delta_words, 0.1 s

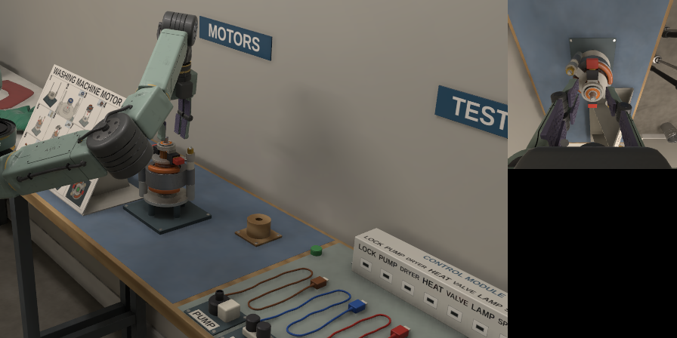R -170 567 1577, -9 99 11, -78 0 -63, 42. Base. Camera 791, 1 38 92, 100 -4 0

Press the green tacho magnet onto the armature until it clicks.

R up 1 B501465500
